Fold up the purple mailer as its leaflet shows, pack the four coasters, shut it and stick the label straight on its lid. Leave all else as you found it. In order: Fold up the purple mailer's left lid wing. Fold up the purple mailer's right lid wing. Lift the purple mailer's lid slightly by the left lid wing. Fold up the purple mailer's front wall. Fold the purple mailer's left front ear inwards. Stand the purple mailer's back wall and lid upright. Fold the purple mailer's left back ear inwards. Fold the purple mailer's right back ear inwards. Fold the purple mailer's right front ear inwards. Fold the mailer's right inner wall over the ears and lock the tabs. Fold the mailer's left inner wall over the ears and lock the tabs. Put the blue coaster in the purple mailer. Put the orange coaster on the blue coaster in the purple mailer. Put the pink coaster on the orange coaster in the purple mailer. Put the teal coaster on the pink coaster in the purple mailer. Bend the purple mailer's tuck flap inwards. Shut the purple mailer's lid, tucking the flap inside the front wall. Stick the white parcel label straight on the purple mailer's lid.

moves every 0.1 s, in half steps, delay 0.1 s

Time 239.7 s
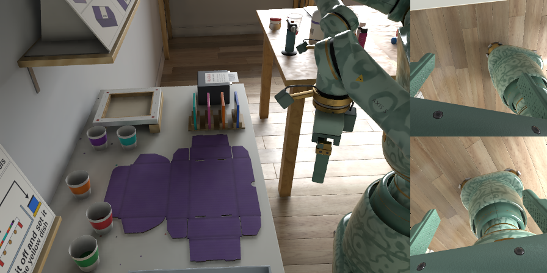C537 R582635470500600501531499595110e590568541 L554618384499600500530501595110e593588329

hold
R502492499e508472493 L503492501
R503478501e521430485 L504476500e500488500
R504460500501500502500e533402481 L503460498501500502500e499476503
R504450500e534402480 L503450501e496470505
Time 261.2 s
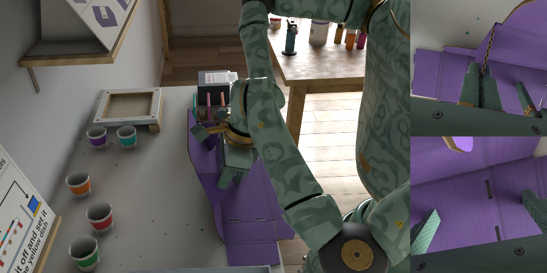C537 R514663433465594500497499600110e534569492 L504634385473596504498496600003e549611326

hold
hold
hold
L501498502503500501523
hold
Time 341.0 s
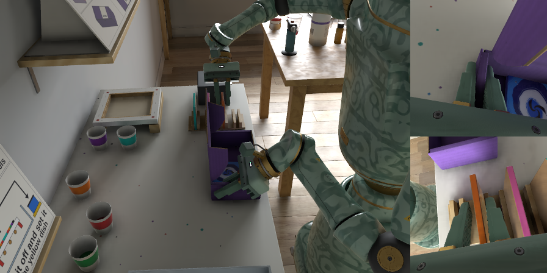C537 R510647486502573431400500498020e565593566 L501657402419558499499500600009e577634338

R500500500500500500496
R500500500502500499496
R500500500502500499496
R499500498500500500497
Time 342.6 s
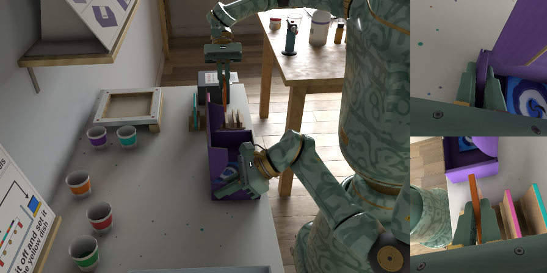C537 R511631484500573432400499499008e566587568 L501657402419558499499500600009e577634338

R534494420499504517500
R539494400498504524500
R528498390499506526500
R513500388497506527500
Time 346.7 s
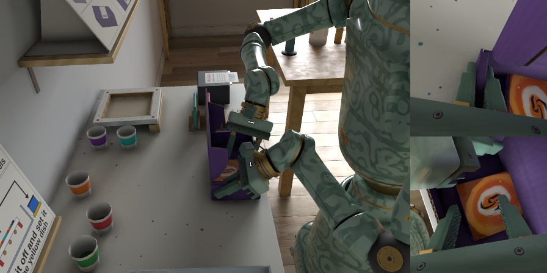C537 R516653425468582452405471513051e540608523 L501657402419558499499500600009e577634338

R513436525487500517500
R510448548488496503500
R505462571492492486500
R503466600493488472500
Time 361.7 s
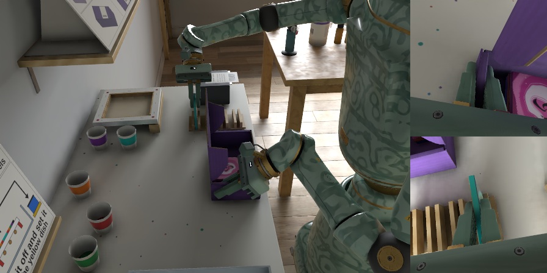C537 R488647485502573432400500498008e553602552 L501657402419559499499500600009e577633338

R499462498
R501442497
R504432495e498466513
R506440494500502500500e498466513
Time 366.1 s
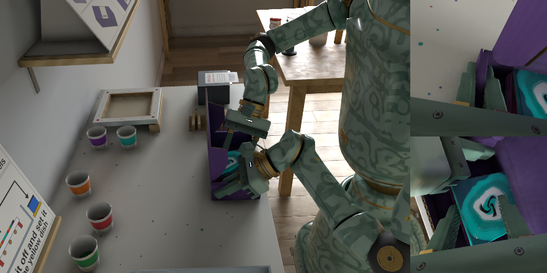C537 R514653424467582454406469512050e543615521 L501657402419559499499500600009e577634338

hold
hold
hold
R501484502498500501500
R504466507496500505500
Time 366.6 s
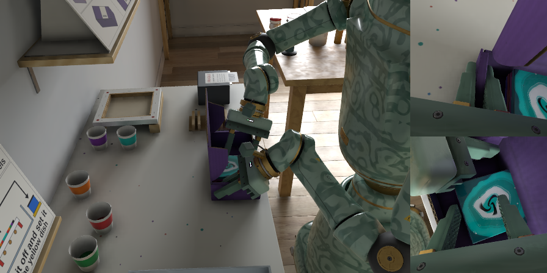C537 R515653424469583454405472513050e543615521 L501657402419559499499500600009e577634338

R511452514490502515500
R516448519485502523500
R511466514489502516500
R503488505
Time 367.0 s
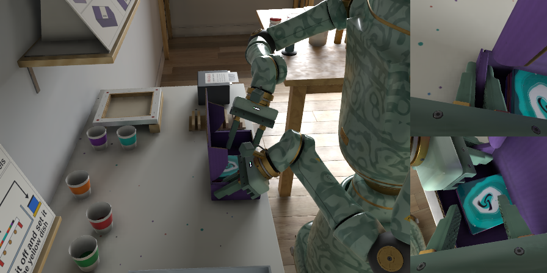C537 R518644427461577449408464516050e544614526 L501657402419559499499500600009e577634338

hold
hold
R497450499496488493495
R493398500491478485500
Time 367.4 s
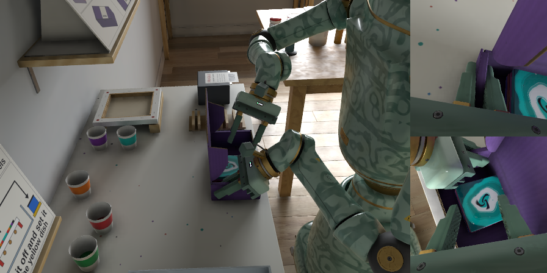C537 R518643428459575447409462517050e545615527 L501657402419559499499500600009e577634338

R491376501488474479500
R488382500487476478500
R475406496487482478500
R456432489490488476500
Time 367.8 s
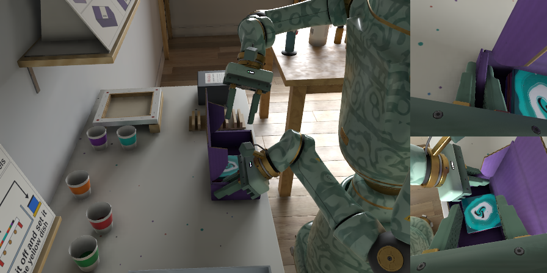C537 R516620428479574436403475504045e539599531 L501657402419559499499500600009e577634338

R435454480491494473500
R423466476493496472500
R435478480495498475500
R458486488495500484500
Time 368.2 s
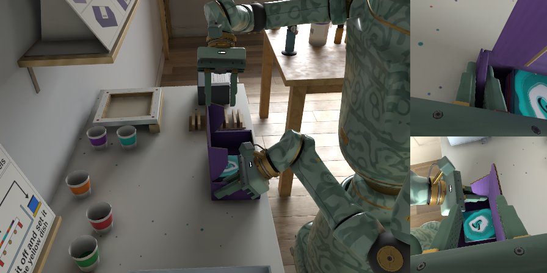C537 R504608424497572431400495499045e535592524 L501657402419559499499500600009e577634338

R480494493
R494502497
R500518500
R500536500
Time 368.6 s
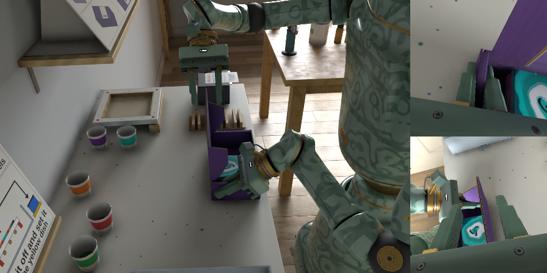C537 R498607423502570429400502499045e533591519 L501657402419559499499500600009e577634338

R500548500
R500552500
R500534500
R500512500
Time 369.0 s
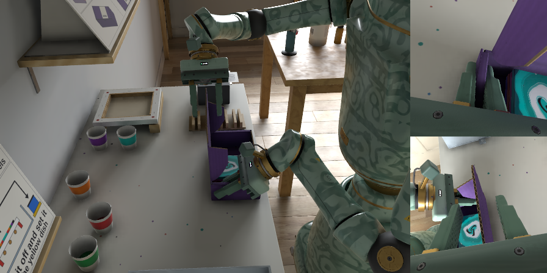C537 R498614423502570429400502499045e535597520 L501657402419559499499500600009e577634338

hold
hold
R500500500502500499495
hold
R500500500500500500495
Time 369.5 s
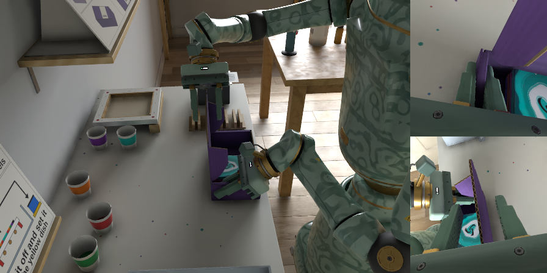C537 R498617423502570429400502499044e535598520 L501657402419559499499500600009e577634338

hold
R500500500500500500495
hold
R500500500500500500495
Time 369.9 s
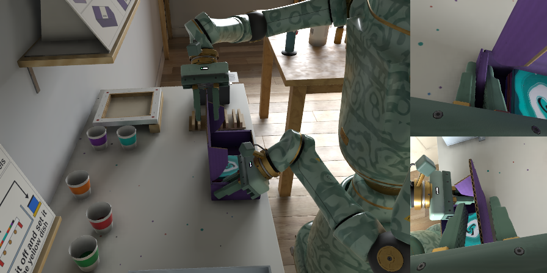C537 R498617423502571429400502499030e535598520 L501657402419559499499500600009e577634338

hold
R500500500500500500495
hold
R500500500500500500495
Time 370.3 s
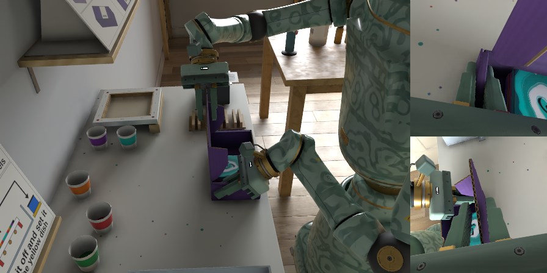C537 R498617423502571429400502499020e535598520 L501657402419559499499500600009e577634338

hold
R500500500500500500495
hold
R500500500500500500497
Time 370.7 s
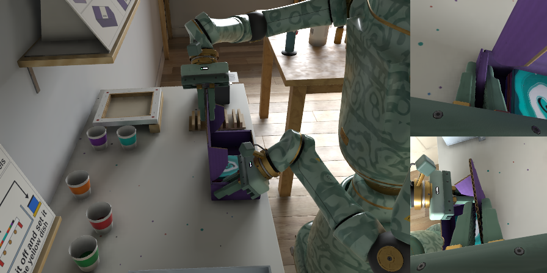C537 R498618423502571429400502499010e535598520 L501657402419559499499500600009e577634338

hold
R499498498500500500497
hold
R502498499499500503500
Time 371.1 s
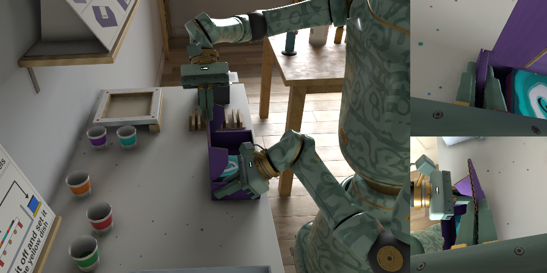C537 R498618423502571429400502499003e535598520 L501657402419559499499500600009e577634338

R502500499500500516500
R502500499499500531500
R500500500499500538505
R500500500498500540500
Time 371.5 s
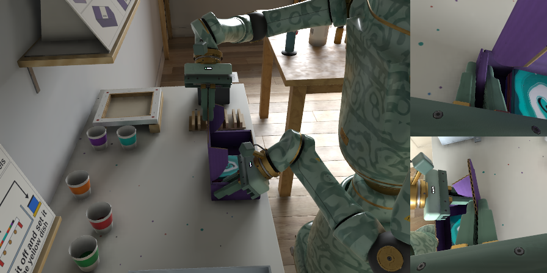C537 R498618423494570429400491499002e536599522 L501657402419559499499500600009e577634338

R497502499498500540500
R496502500498500540500
R490506499499500542500
R484508500499500542500
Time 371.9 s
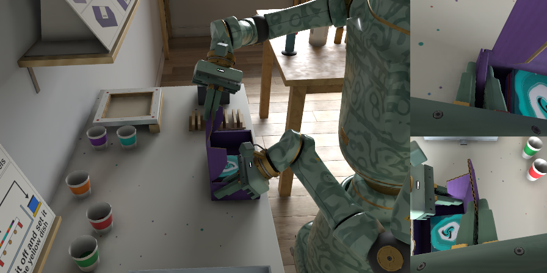C537 R498618423474566429407463499003e538603526 L501657402419559499498500600009e577634338

R479510501498500540500
R477512500498502540500
R477514500498502540500
R477516500498500540500
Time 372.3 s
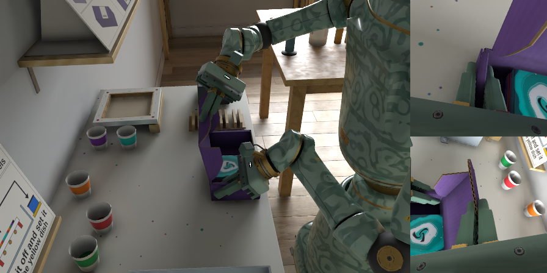C537 R496619423458557429420440499003e542609527 L501657402419559499499500600009e577634338

R477520500500500539500
R477522500499500538500
R477524500499502538500
R478526502499502538500
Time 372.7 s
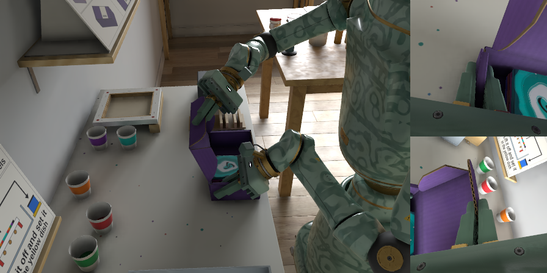C537 R491622423442539429445417499003e547618527 L501657402419559499498500600009e577634338

R478528502499502538500
R476530503498502536500
R476532503500502535500
R478532502499502533500
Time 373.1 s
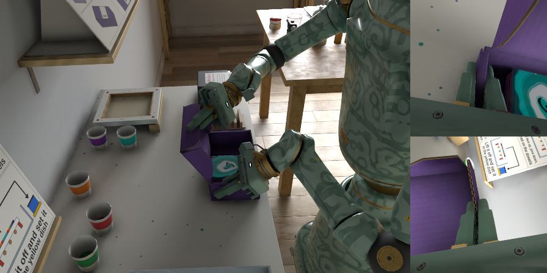C537 R486626422433520428472404500003e554627526 L501657402419559499498500600009e577634338

R488524503501502521500
R495520503501502506505
hold
hold
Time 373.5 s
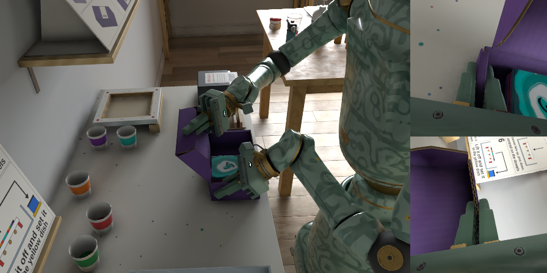C537 R484628422431509428487401499004e557631524 L501657402419559499498500600009e577634338

R495520503
hold
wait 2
R525500504499504498500
R556480504500504496500
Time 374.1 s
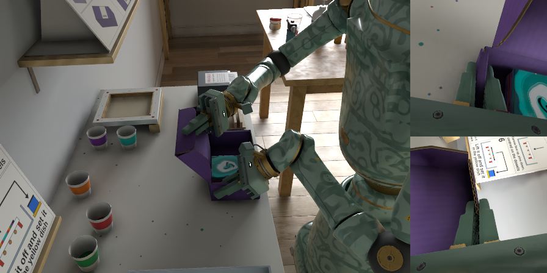C537 R484628422431509428487401499005e557632524 L501657402419559499498500600009e577634338

R575474505499502494505
R581480503499500491500
R584492504498500489500
R581500503498498489500
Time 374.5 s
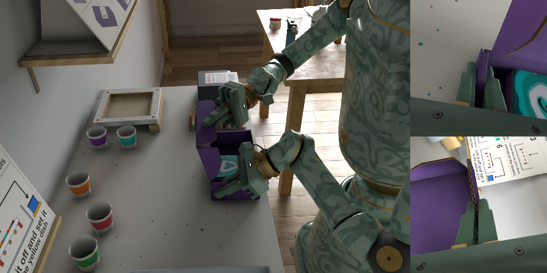C537 R498622423430511429484401500003e562635526 L501657402419559499499500600009e577634338

R550504503
hold
R503502501499498498500
hold
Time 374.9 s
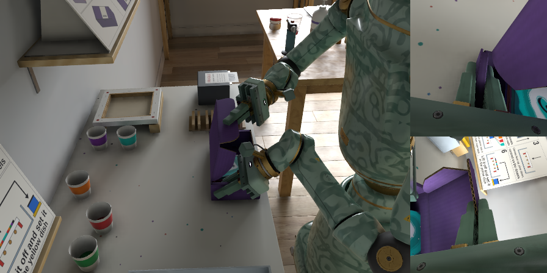C537 R509622423431514429480402500003e567639527 L501657402419559499499500600009e577634338

hold
R500500500500500500500 L500500500500500500500
hold
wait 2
R503500501500500500540 L500500500500500500521
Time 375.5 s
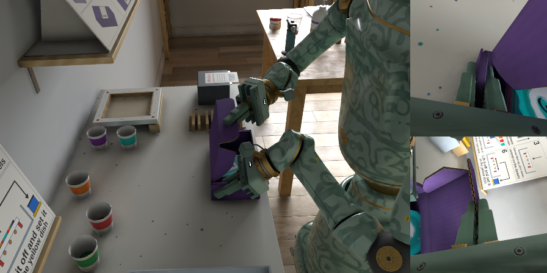C537 R509622423431515429480402499003e567638527 L501657402419559499499500600009e577634338

R502500499500500500540
R500500500500500500540
R500500500500500500538
L500500500
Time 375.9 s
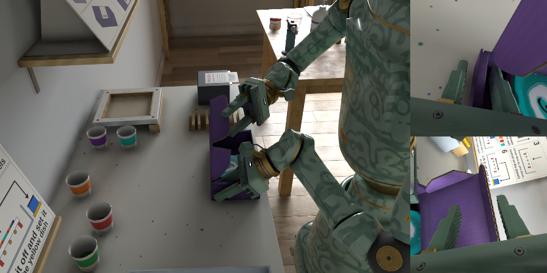C537 R509622423431515429480402499060e567638527 L501657402419559499499500600030e577634338

hold
R500500500499500498500 L502500499
R501494497500504472500 L516486500498500489500
R505486492501508443500 L536470497499500475500
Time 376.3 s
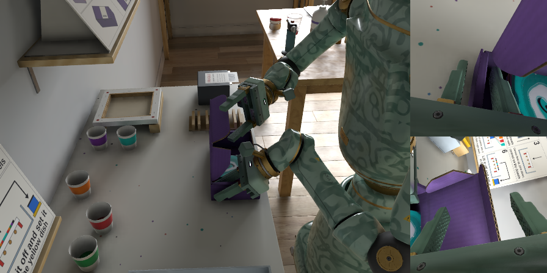C537 R509622423431517430477403499081e567638527 L501657402420560499498500600030e577634338

R502482487508510430500 L547458498501500467500
R492486486511510428500 L553454499502500464500e482504520
R482492485515510426500 L542460501502500471500
R480498486515510426500 L528472500499502479500
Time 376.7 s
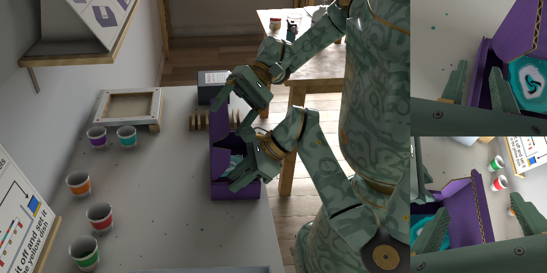C537 R508619420443552436433426499081e555633515 L511648401436577500499500600030e575635341

R483508487517508427500 L517484493506502483500
R485518490520506428500 L508492486517502481500
R491524493520506432500 L504496472532506472500
R499528494517504439500 L505494458547508461500
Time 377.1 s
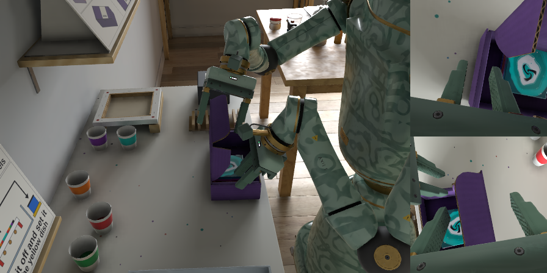C537 R504621418476582448404471498081e542618503 L514646399448585508500491600030e573633340

R511532496511502456500 L504490456550510459500e537464436
R522534498506502475500 L495490464546510464500e524476462
R527528503503500489500 L472504480537514464500e490488494
R527516503500500496500 L443518494532518465500e450494525
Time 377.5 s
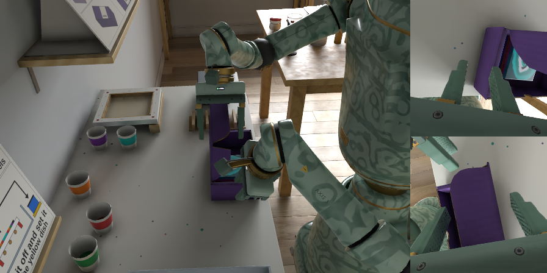C537 R506628417499589455400499499081e538611498 L514644391475588540500458591030e579626328

R533510501 L426528504528522465500e424496548
R540508502 L421530505526524466500e408488561
R549512501 L430524504525522467500
R552518502501500497500 L444520503520518474500
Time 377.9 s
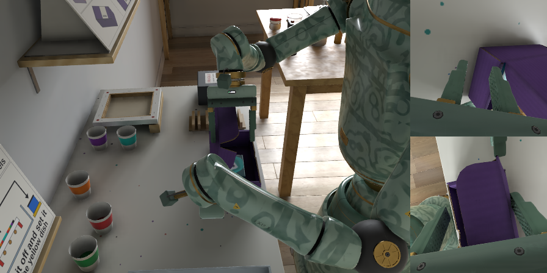C537 R514630417500589454400500500081e540614501 L498650391506579561501439579030e565624337

R552524502500500488500 L464516514511510484500
R551530500500498477500 L487512533503504494500
R541526499501498474500 L501512553
R521514499 L505512567
